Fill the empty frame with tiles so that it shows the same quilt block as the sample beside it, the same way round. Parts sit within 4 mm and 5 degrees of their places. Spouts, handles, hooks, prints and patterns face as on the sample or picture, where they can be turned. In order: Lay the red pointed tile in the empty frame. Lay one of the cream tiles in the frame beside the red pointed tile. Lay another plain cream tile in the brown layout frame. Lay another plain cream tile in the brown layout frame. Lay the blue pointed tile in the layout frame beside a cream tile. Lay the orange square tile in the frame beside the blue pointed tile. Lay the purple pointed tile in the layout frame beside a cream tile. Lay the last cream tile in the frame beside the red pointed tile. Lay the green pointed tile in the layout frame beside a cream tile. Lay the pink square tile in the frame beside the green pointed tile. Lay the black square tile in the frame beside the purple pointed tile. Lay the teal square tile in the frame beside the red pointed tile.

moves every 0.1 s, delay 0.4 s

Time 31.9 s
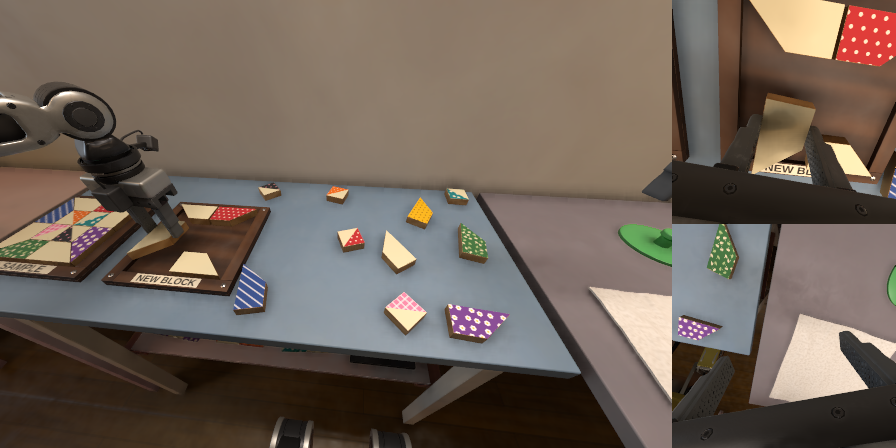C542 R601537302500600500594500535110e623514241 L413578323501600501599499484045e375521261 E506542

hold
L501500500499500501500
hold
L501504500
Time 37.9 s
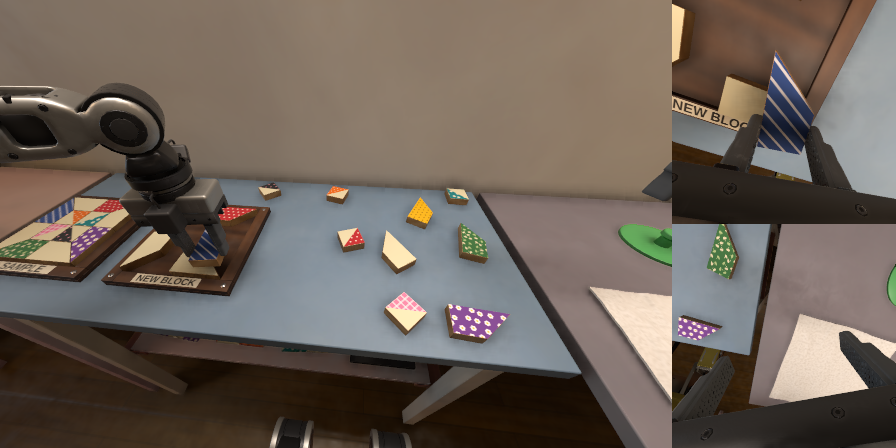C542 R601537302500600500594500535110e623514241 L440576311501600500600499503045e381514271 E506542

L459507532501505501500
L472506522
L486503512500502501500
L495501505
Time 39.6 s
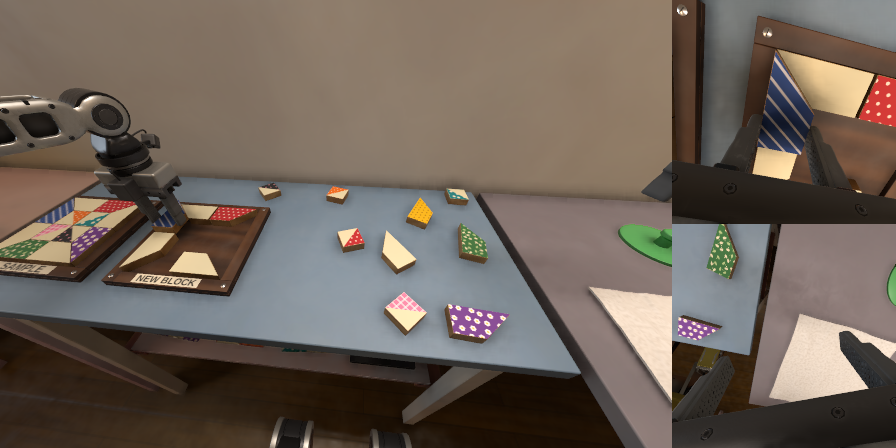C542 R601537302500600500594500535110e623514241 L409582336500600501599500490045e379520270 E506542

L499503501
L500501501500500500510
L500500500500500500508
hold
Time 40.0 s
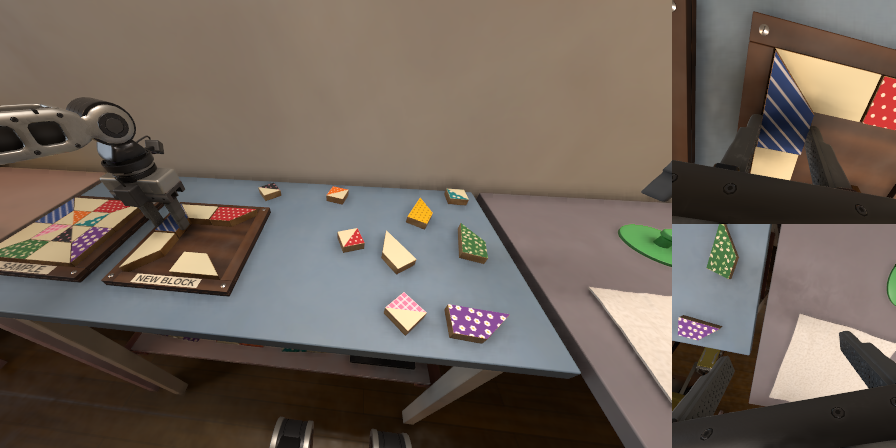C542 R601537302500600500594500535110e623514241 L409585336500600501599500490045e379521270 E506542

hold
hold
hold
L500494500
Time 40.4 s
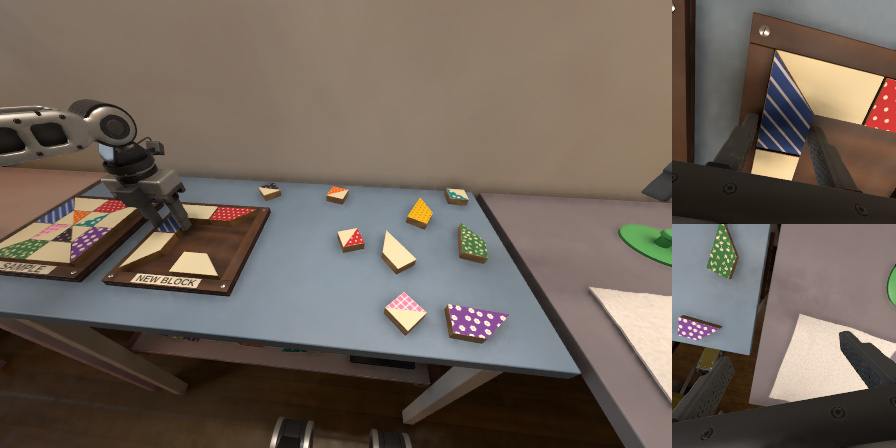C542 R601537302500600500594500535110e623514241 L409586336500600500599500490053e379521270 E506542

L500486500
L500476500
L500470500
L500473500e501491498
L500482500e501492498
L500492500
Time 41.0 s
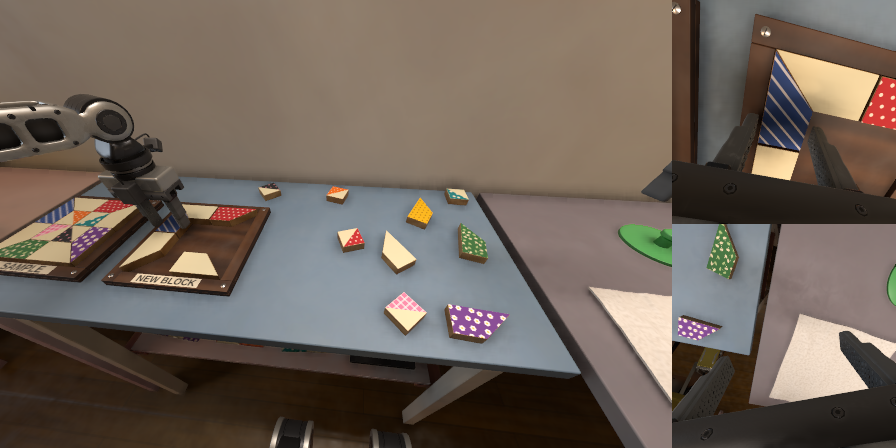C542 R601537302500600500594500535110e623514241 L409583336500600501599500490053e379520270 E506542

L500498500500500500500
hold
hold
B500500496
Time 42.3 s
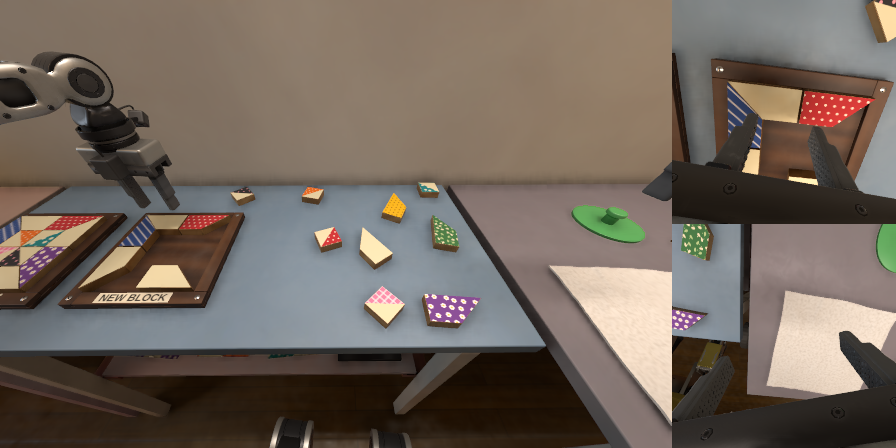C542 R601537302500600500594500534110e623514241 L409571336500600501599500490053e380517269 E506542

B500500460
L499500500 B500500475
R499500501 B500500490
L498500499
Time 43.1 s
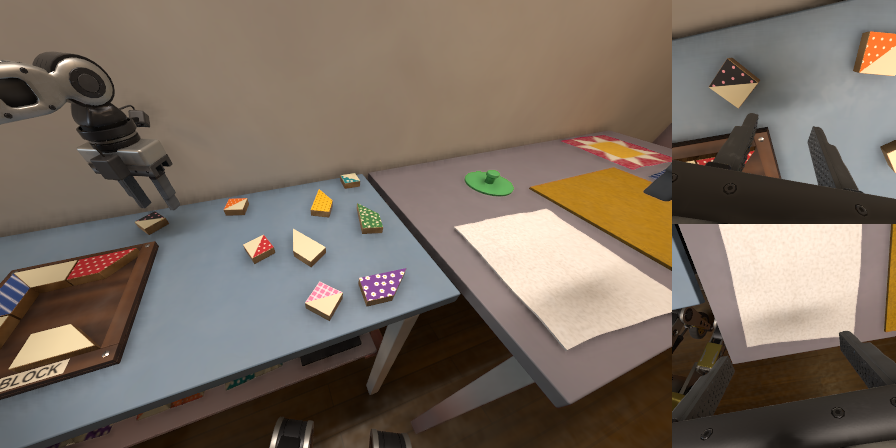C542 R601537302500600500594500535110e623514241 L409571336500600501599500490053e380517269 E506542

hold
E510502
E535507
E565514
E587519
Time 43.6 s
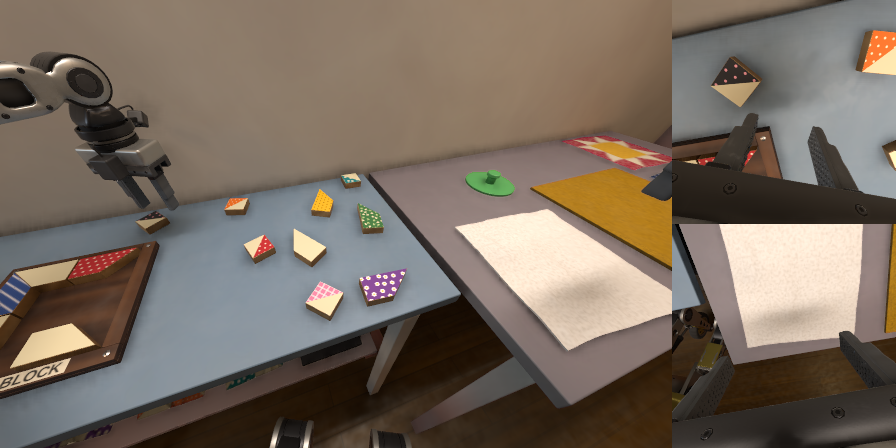C542 R601537302500600500594500535110e623514241 L409571336500600501599500490053e380517269 E506542

E589519
E569515
hold
hold
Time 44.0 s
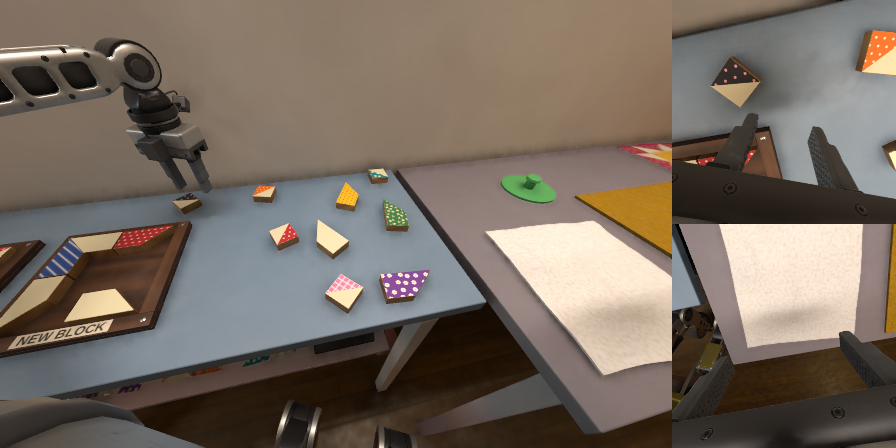C544 R613536284500600500598500518110e624513220 L428571349500600501596500473053e389516288 E515544

hold
hold
hold
hold
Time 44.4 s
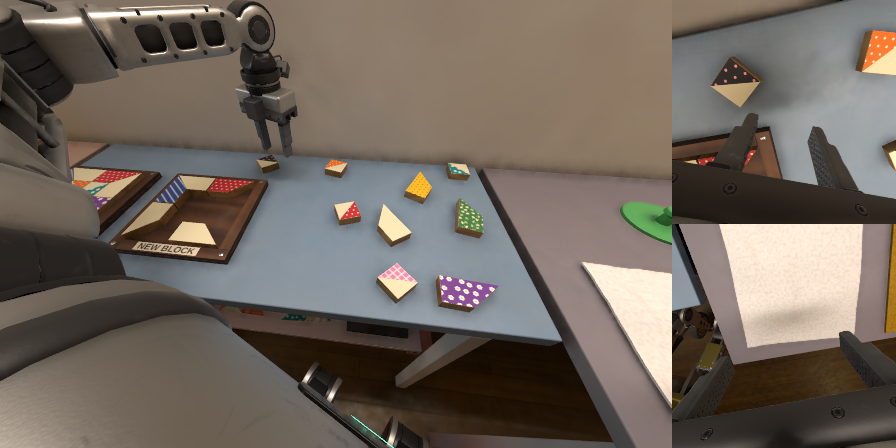C548 R625535250500600500600500490110e618512186 L466569364501600501585500448053e411514317 E531548

hold
L504500501500500500517
L510500502500499500500
L524500504500497500500
L537501507500495500500
L546503509500494500500
L550507509500494500500
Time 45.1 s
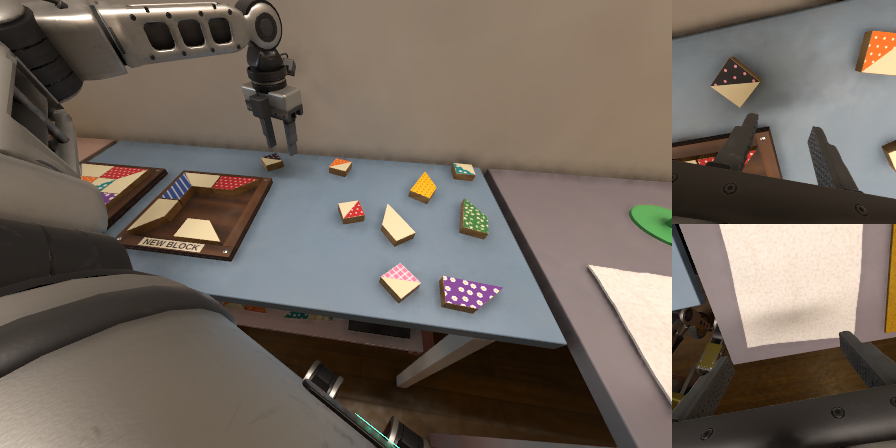C548 R625535249500600500599500489110e617512185 L468569365501600501585500447055e412514318 E532548

L548514509500494500500
L542519508500495500500e542502511
L529516506500497500500
L515510503500498500500
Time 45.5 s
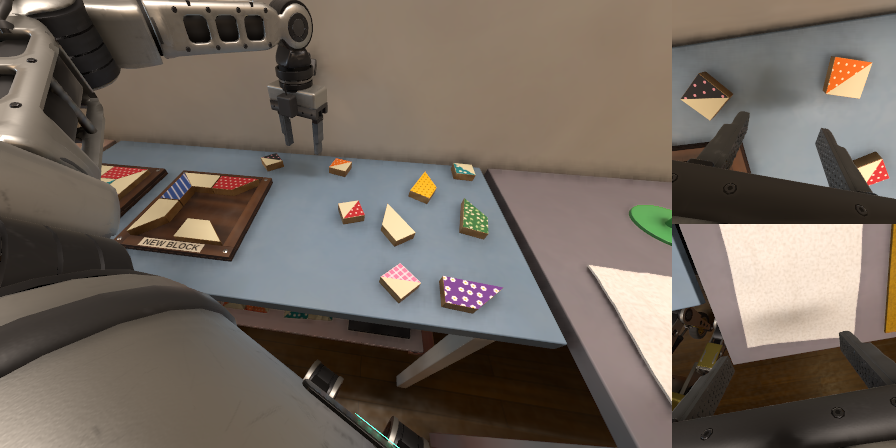C548 R625535249500600500599500489110e617512185 L482569368500600500588500452070e424512324 E532548

L505504501
hold
hold
L500500500
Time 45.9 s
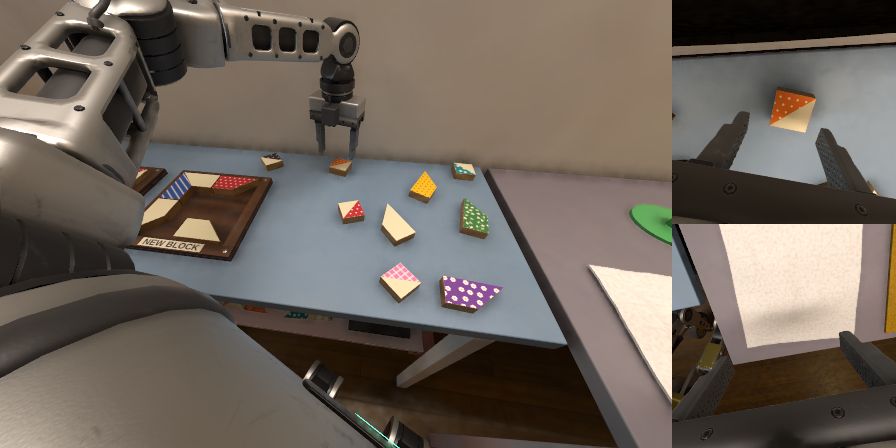C548 R625535249500600500599500489110e617512185 L500576371499600500591500459070e442512329 E532548

L500501500
L500506500
L500511501501500499500
L500514501
L500514500500501500500
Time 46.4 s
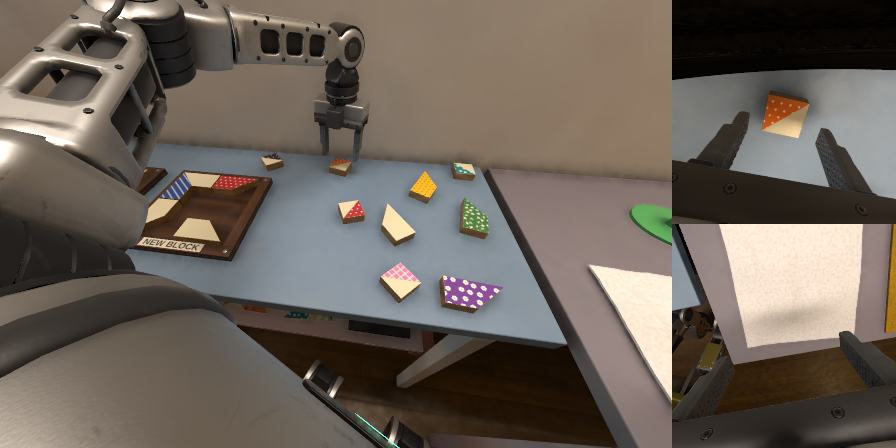C548 R625535249500600500599500489110e617512185 L501577371500600500591500460070e443513329 E532548

L501510500
L501505500500500500460
L500502500500500500460
L499500500500500500460
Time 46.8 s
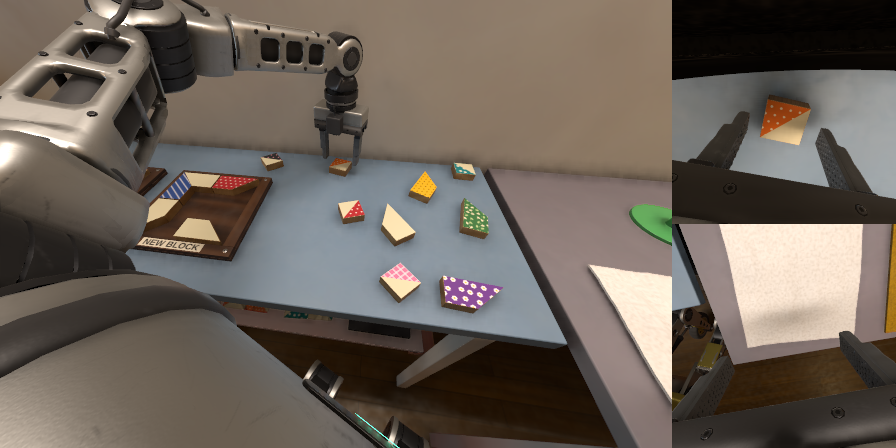C548 R625535249500600500599500489110e617512185 L501581371501600501592500460070e443514330 E532548

L499500500500500500490
L500499500500500500490
L500494500500500500490
L500487500
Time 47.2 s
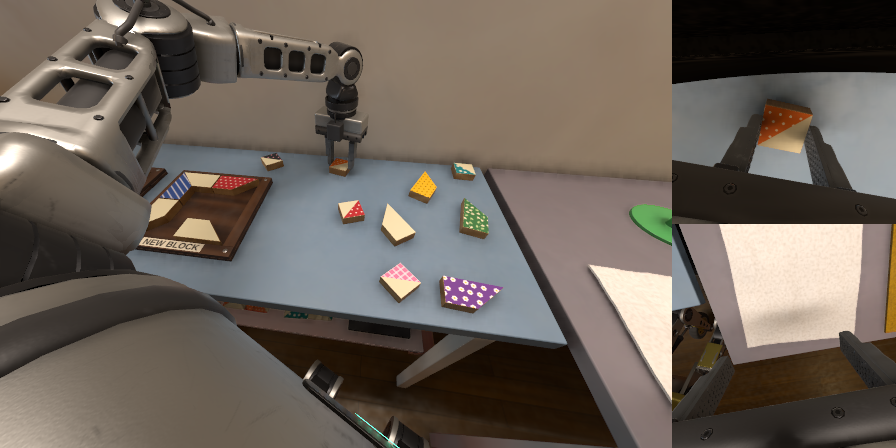C548 R625535249500600500599500489110e617512185 L502584371500600500591500459045e443516330 E532548

L495481498500502500500
L488478495500505500500
L472479489500513500500e469489491
L457484482500520500500e453493486
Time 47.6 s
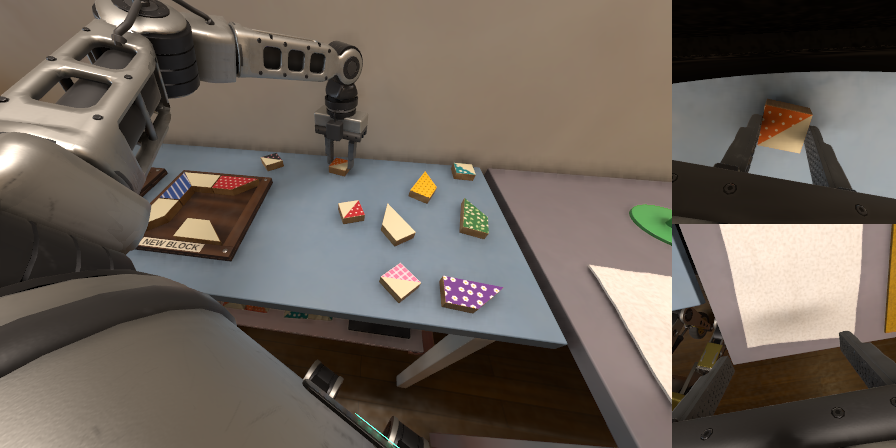C548 R625535249500600500599500489110e617512185 L501583371500600500591500459045e443515330 E532548

L446491477500525501500e443502481
L441498476501528501500e441510476
L438501476501528501500
L438501475501528501500
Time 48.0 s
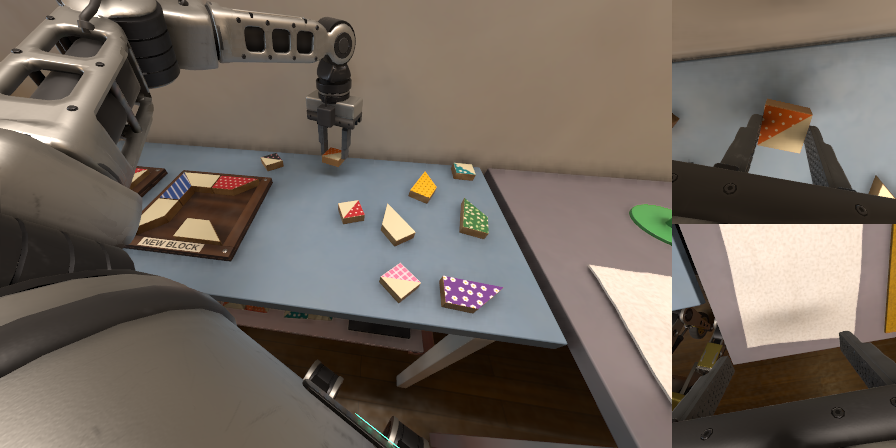C548 R625535249500600500599500489110e617512185 L495574369501600501587500450045e436512328 E532548

L438500475502529501500
L438501476502529501500
L438502476503529502500
L439503476503528503500
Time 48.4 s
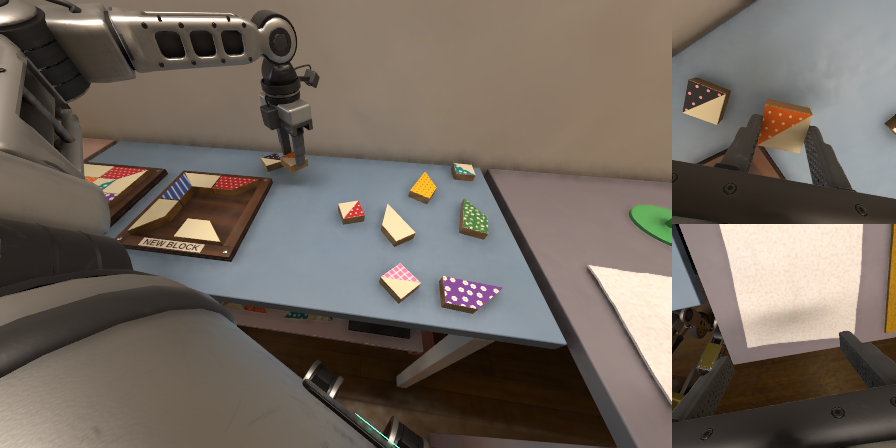C548 R625535249500600500599500489110e617512185 L470572359501600502561501421045e410516317 E532548

L443506477503526503500e478541451
L449508480503523502500e484532453
L465506487502516502500e490515467
L480504493501509502500e495503482
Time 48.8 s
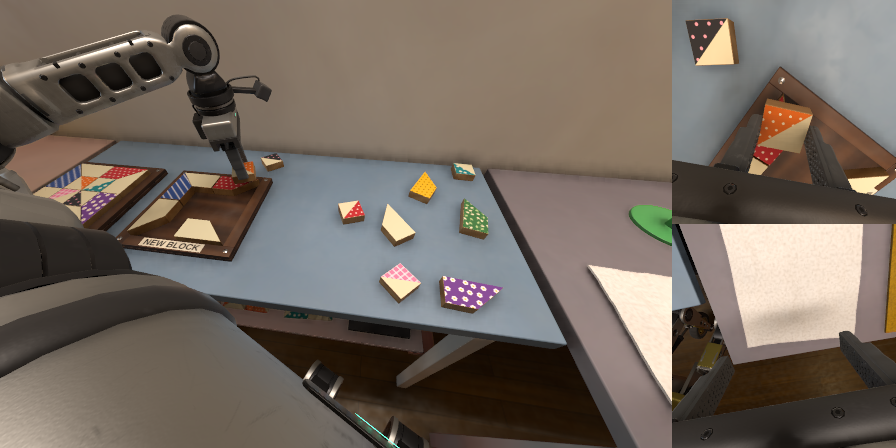C548 R625535249500600500599500489110e617512185 L444573348502600506522505403045e390531298 E532548

L492501498
hold
hold
hold
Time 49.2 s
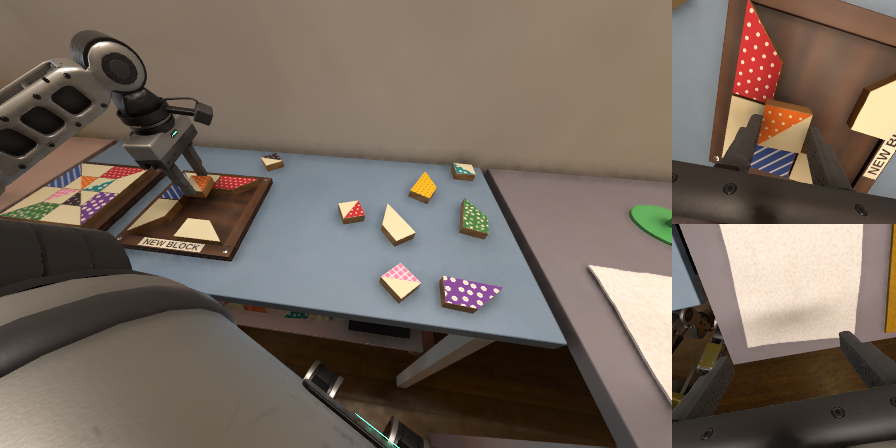C548 R625535249500600500599500489110e617512185 L423575340502599510489510401045e382544279 E532548

hold
L500501500499500500500e500495502
L500505500e499493500
L499509500e499495498
L499511500
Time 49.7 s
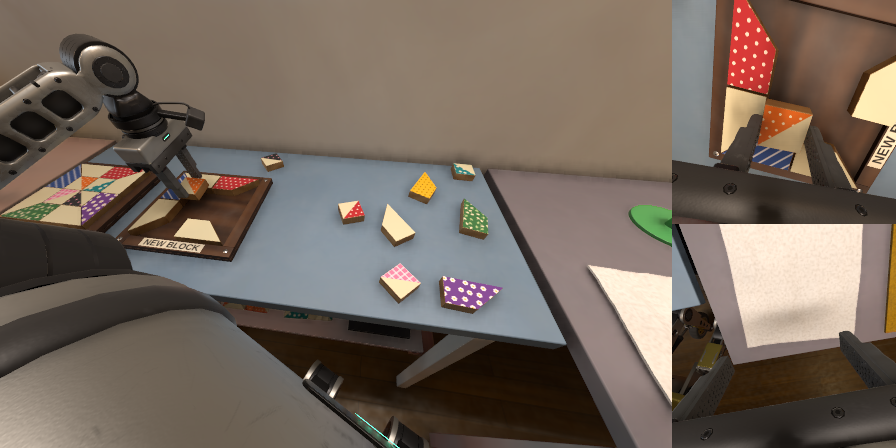C548 R625535249500600500599500489110e617512185 L421575339502599510486511402045e382545278 E532548

L499511500
L500508501
L499506501
L499503501
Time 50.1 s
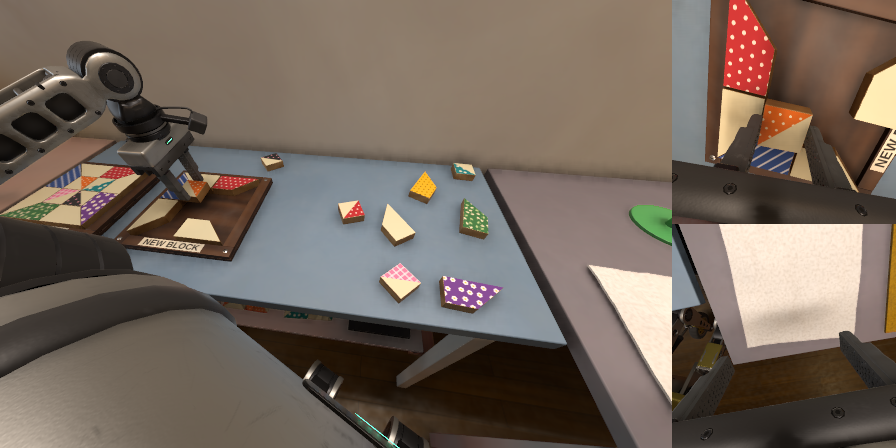C548 R625535249500600500599500489110e617512185 L421578339502600509486509401045e381542277 E532548

L499501501500500500510
L500500501500500500508
hold
L501500502
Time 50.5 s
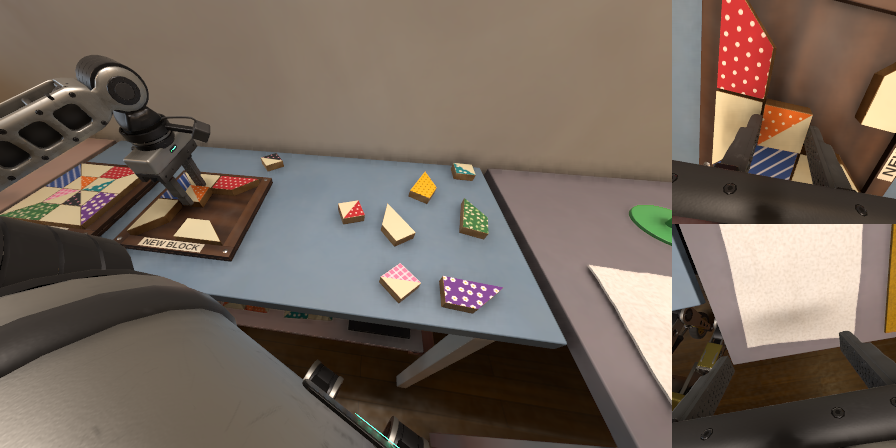C548 R625535249500600500599500489110e617512185 L421581340502600509486510402045e381542276 E532548

L501500503
L500500503
hold
hold
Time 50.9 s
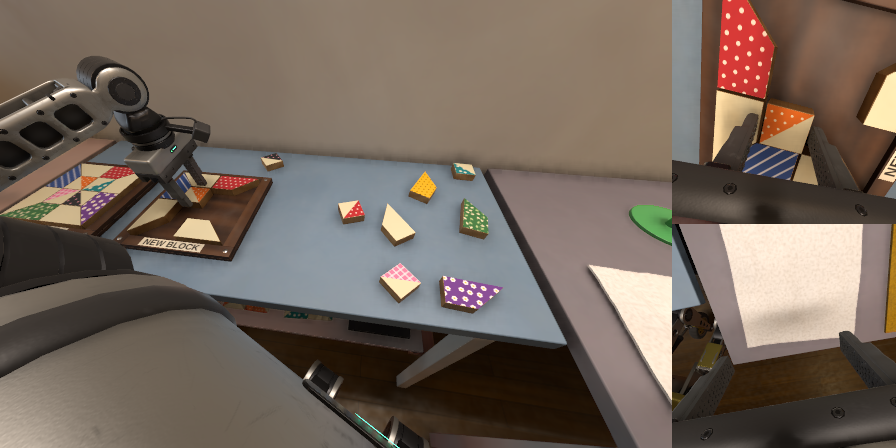C548 R625535249500600500599500489110e617512185 L421581340502600509486510401053e381542276 E532548

hold
L500495500500500500504
L501489500500500500517
L505484498
L513482495
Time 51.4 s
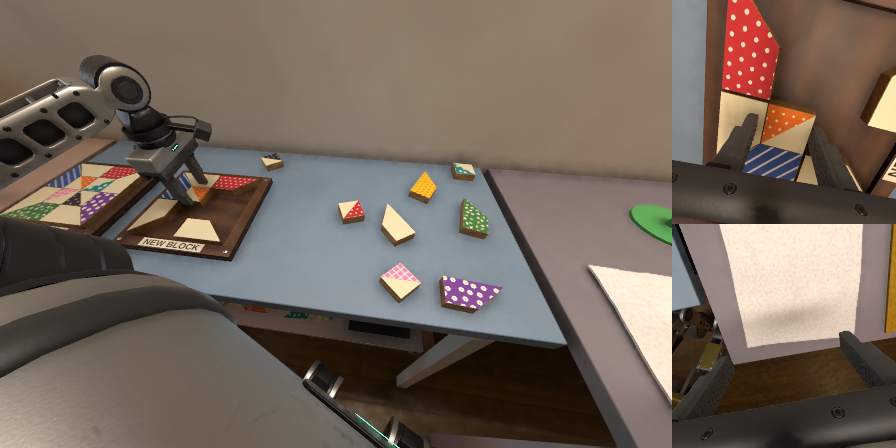C548 R625535249500600500599500489110e617512185 L421581341502600509486510402053e381542277 E532548

L529483489499500501500
L546487482499501501500
L558493477499501500500
L563498475498501500500
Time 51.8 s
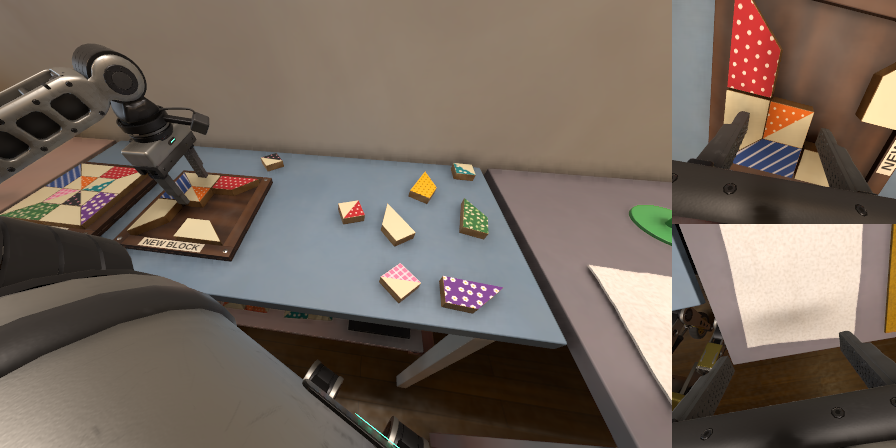C548 R625535249500600500599500489110e617512185 L422577341502600509486510401070e381541278 E532548

L566500473498501500500
L567501472498501500500
L567501471498502499500e541469550
L568500471e552466550
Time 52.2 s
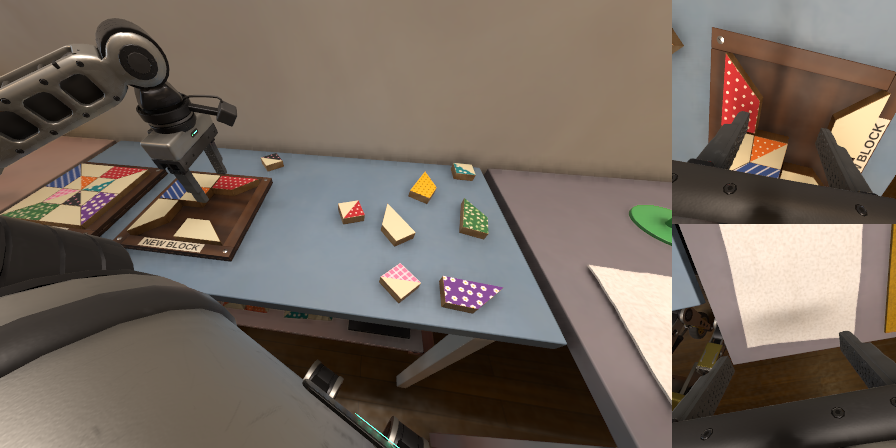C548 R625535249500600500599500489110e617512185 L440572334501600509485509402070e384536287 E532548

L568500471498501499500e564466547
L568501470498501500500e572469541
L568500469498501499500e578473532
L567500468498501499500e581479522
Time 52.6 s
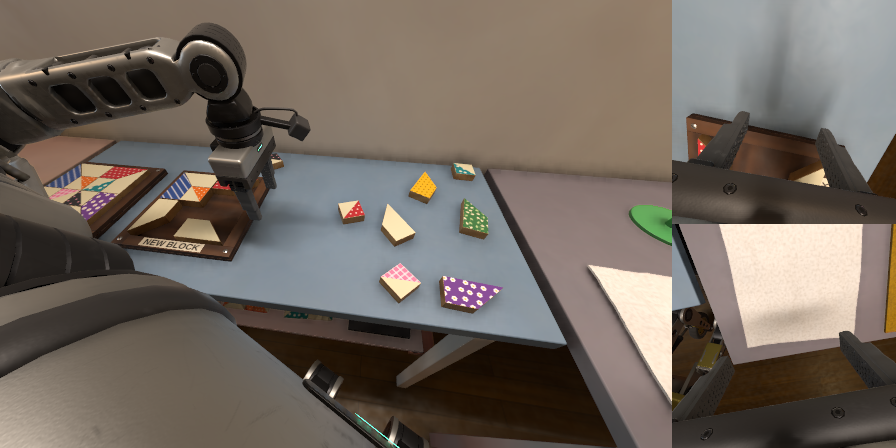C548 R625535249500600500599500489110e617512185 L468572322500600506483506402070e397525307 E532548

L566500468498501499500e581484512
L566501469498501499500e579490503
L566503469498502499500e577495495
L565505469
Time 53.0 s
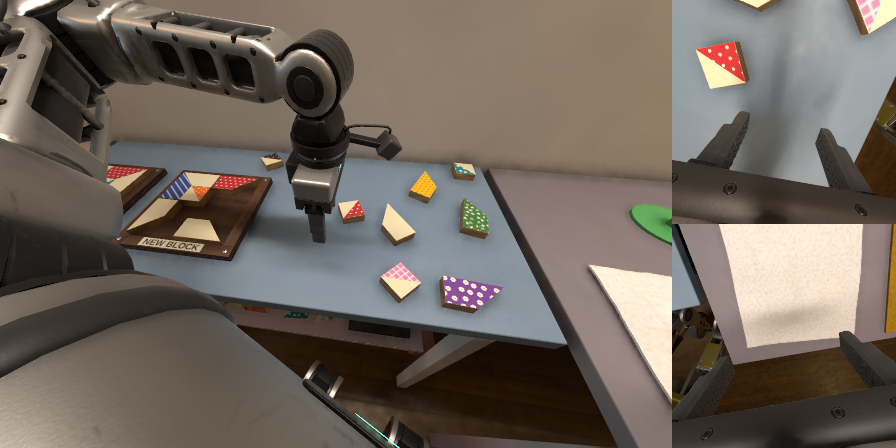C548 R625535249500600500599500489110e617512185 L497572309500600504481504402070e428511325 E532548

L560509472499501499500
L553513476499501499500
L537511484
L520507492
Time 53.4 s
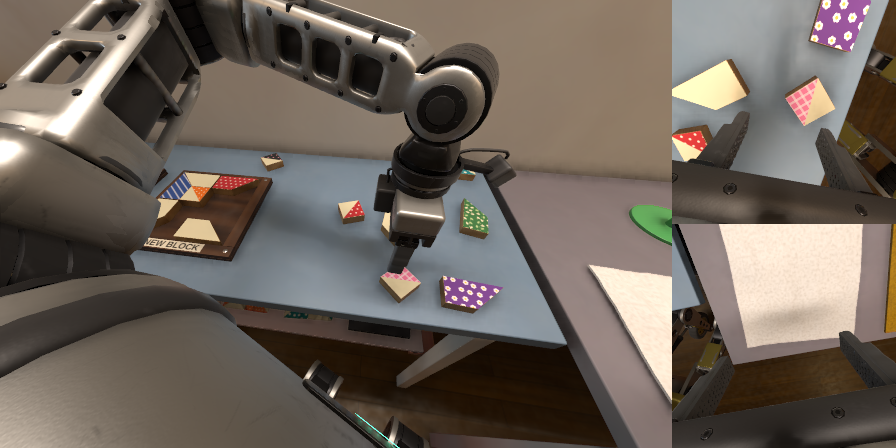C548 R625535249500600500599500489110e617512185 L525572295499600502479501402070e462506327 E532548

L508503498
L503501500
hold
L501500500
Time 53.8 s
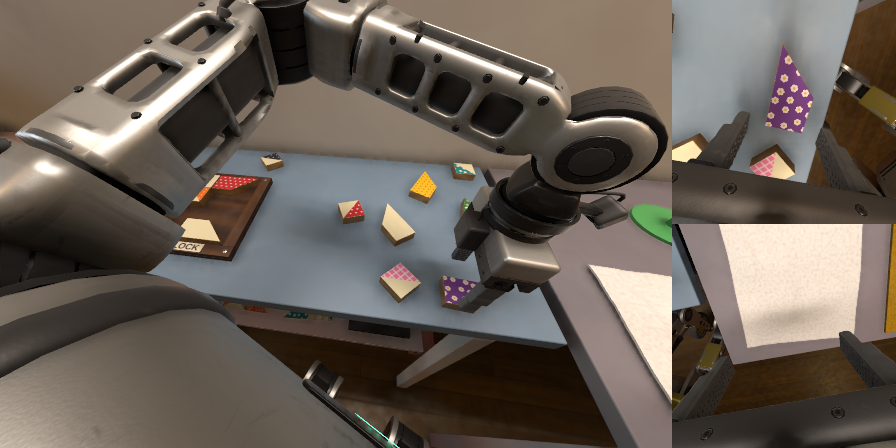C548 R625535249500600500599500489110e617512185 L546577284499600500478500402070e485509321 E532548

L500501500
L500506500499501500500e501501500
L500512499e502503500
L500515499
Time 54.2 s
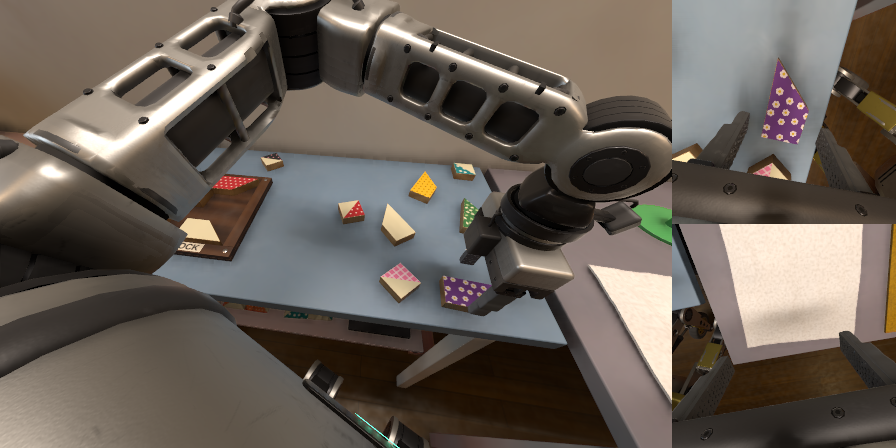C548 R625535249500600500599500489110e617512185 L548577284500600500478500402070e487510320 E532548

L500515499500501499500
L500511500
L500506501500500500460
L500502500500500500460
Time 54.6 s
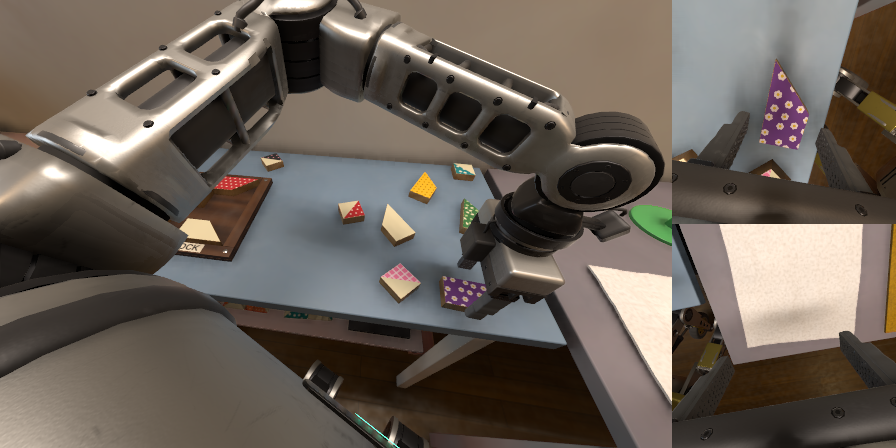C548 R625535249500600500599500489110e617512185 L548581283500600500477499403070e488511320 E532548

L500500499500500500460
L500500500500500500490
L500499500500500500490
L500494500500500500490
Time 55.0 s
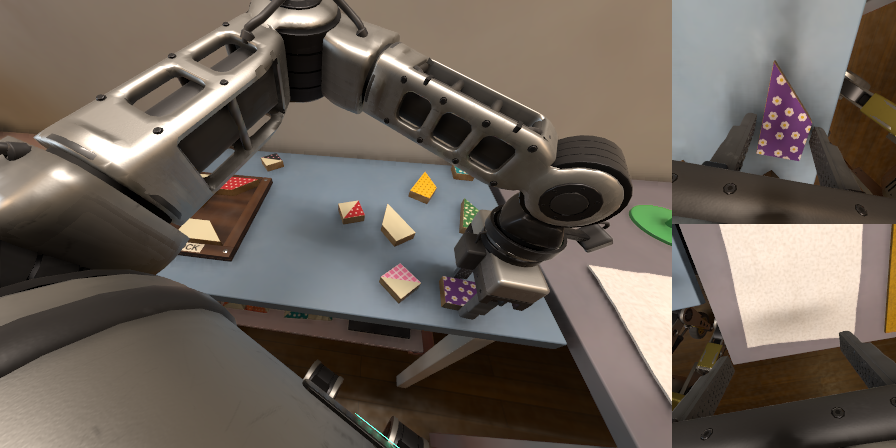C548 R625535249500600500599500489110e617512185 L548585283500600499476500403046e488513320 E532548

L499487500
L496482502500502500500
L490479505500505500500
L476480512500511500500
L462484519500517500500e459491514
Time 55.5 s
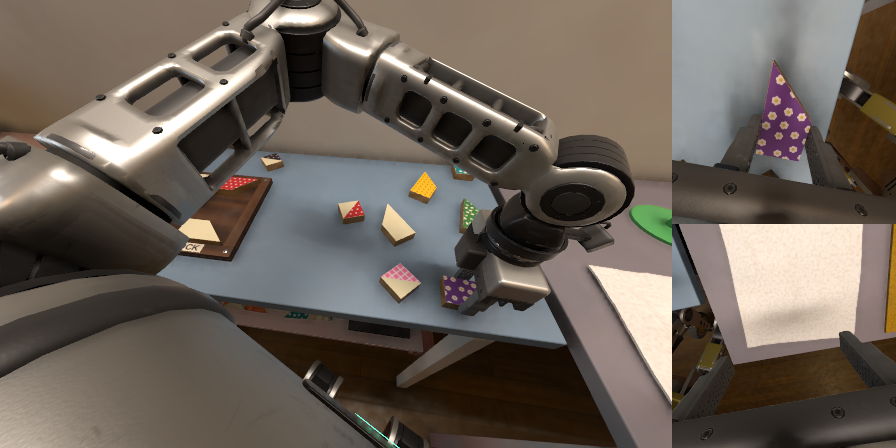C548 R625535249500600500599500489110e617512185 L548584283500600499476500403045e488513320 E532548

L452492524500521500500
L446498527500523501500
L443500528500524501500
L443500528500525501500
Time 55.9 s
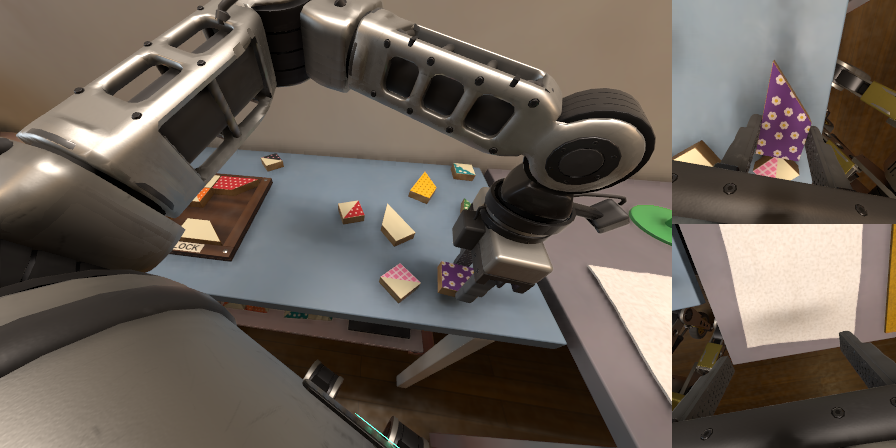C548 R625535249500600500599500489110e617512185 L543576286501600500468500405045e481509323 E532548

L441501529501525501500e429510497
L439501529501524501500e425512489
L437500529500524500500e424516479
L436500529500525501500
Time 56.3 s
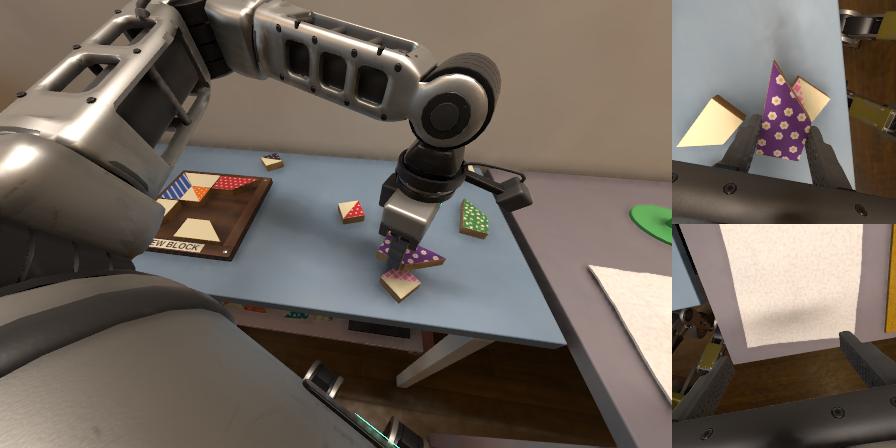C548 R625535249500600500599500489110e617512185 L520574297501600499438500421045e455511329 E532548

L435501528500525501500
L434501527501524501500
L433501524501524501500
L433503519500524501500
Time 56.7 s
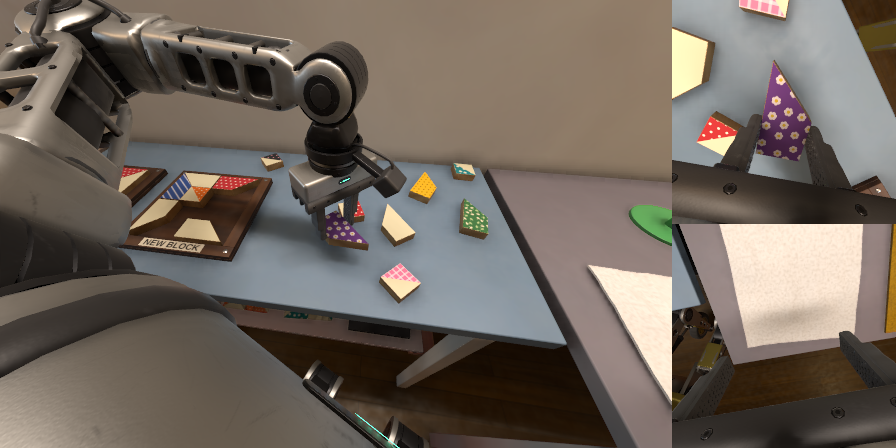C548 R625535249500600500599500489110e617512185 L494574310501600499414501449045e423517325 E532548

L438505512500523501500
L447507507500520501500e475521455
L465506504500514501500
L482503502500508500500
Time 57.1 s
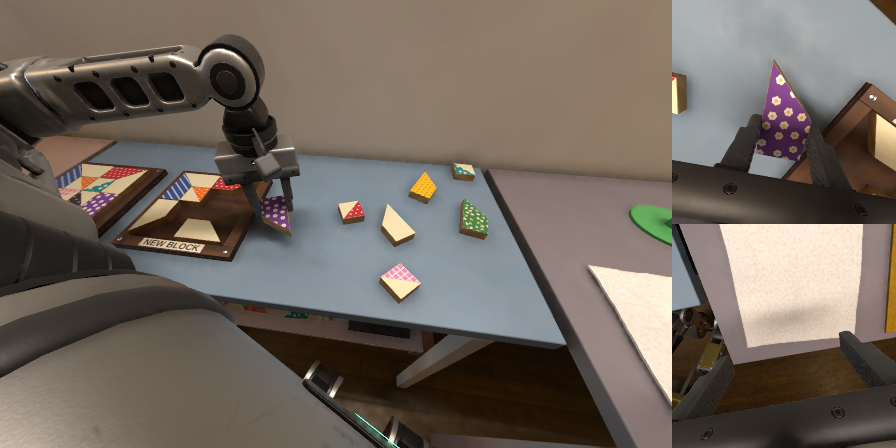C548 R625535249500600500599500489110e617512185 L466574321501600500401501483045e396527306 E532548

L493501501
hold
hold
L500500500
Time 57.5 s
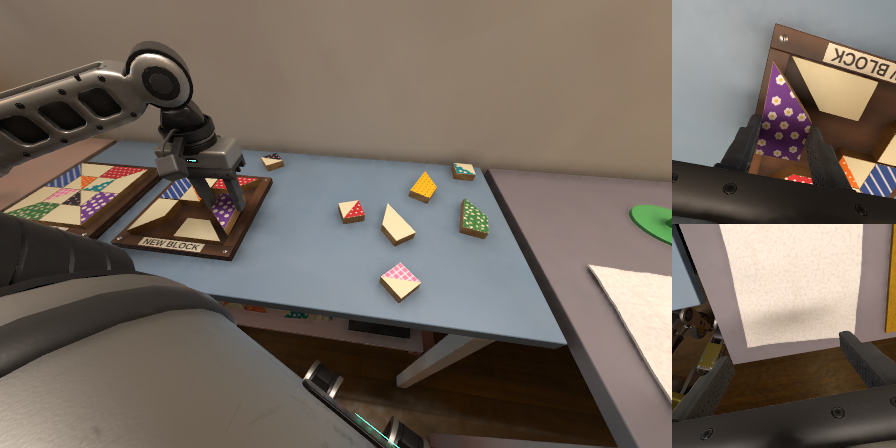C548 R625535249500600500599500489110e617512185 L444576324501600499401501512045e384535287 E532548

hold
L499500499501500501500
L499501499
L500505499
L500509500
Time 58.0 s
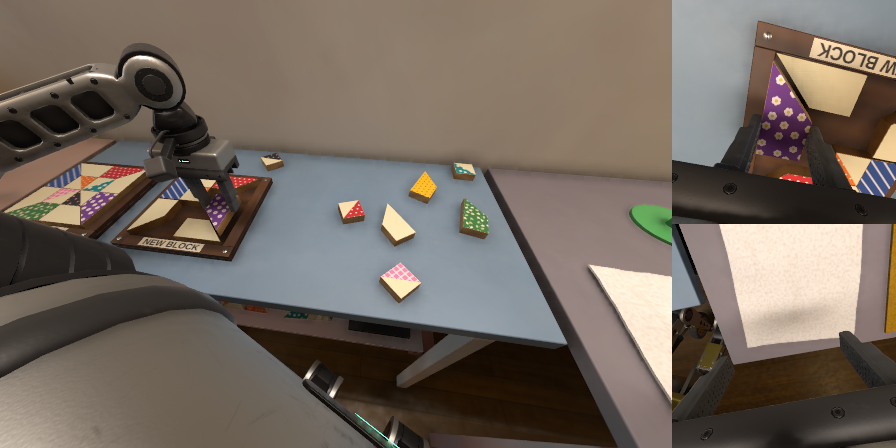C548 R625535249500600500599500489110e617512185 L442577324501600499401501515045e383536285 E532548

L500511500
L500510499
L500508498
L501506497
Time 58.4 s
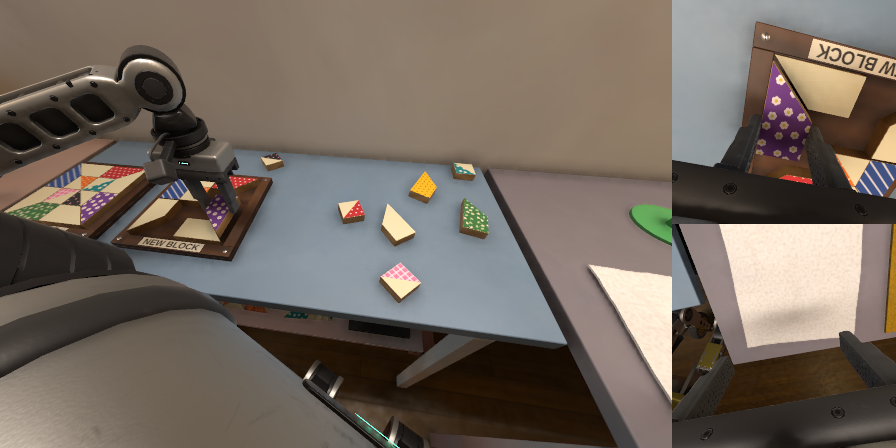C548 R625535249500600500599500489110e617512185 L442578324500600500401500515045e383536285 E532548

L501503498
L500501499500500500510
L500501499500500500508
hold
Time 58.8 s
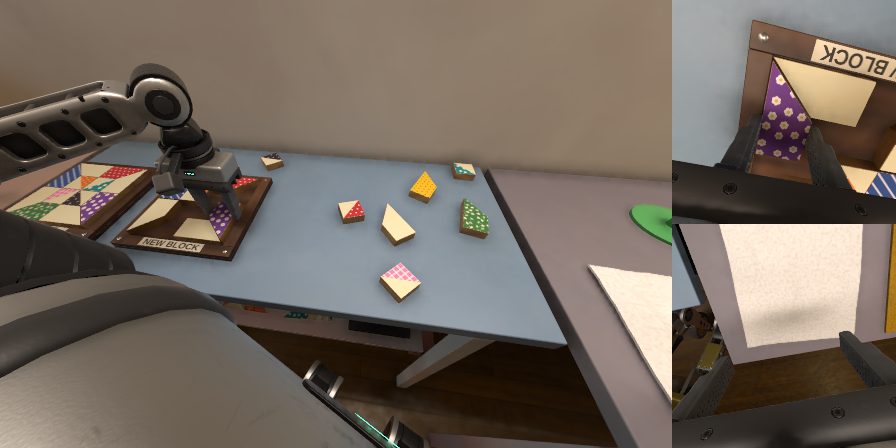C548 R625535249500600500599500489110e617512185 L442582324500600500401500515045e383536284 E532548

L500500500
hold
hold
L500494500500500500504
